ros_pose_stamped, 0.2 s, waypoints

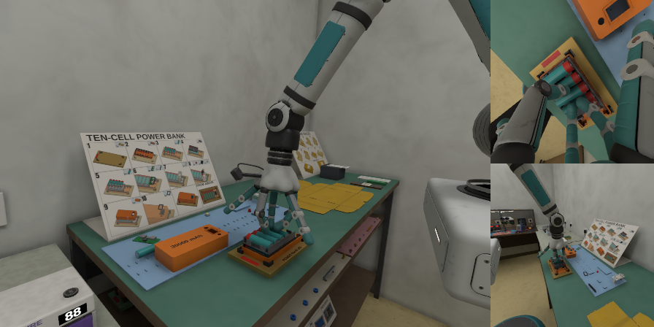R 455 37 67, 2 13 -99, -14 -98 -13, 17, tips 0 -20 146, 113 -37 129, 9 12 144, -9 12 144, -113 -37 129. Base. Camera 221 526 305, 53 -83 -16, -84 -54 3
pose: {position: {x: 0.4551, y: 0.0370, z: 0.0673}, orientation: {x: -0.995, y: 0.070, z: -0.005, w: 0.064}}
gripper: {position: 0.0175}
thumb: {thumb_x: 0.0000, thumb_y: -0.0202, thumb_z: 0.1459}
index: {index_x: 0.1126, index_y: -0.0366, index_z: 0.1295}
middle: {middle_x: 0.0089, middle_y: 0.0116, middle_z: 0.1440}
ring: {ring_x: -0.0094, ring_y: 0.0123, ring_z: 0.1436}
little: {little_x: -0.1126, little_y: -0.0366, little_z: 0.1294}
base: {forward: 0.0000, left: 0.0000, turn_left: 0.000}

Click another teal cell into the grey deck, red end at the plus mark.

pose: {position: {x: 0.4535, y: 0.0359, z: 0.0668}, orientation: {x: -0.995, y: 0.070, z: -0.002, w: 0.069}}
gripper: {position: 0.0782}
thumb: {thumb_x: 0.0000, thumb_y: -0.0382, thumb_z: 0.1479}
index: {index_x: 0.1125, index_y: -0.0365, index_z: 0.1296}
middle: {middle_x: 0.0289, middle_y: 0.0456, middle_z: 0.1500}
ring: {ring_x: -0.0294, ring_y: 0.0483, ring_z: 0.1506}
little: {little_x: -0.1119, little_y: -0.0368, little_z: 0.1293}
base: {forward: 0.0000, left: -0.0001, turn_left: 0.000}
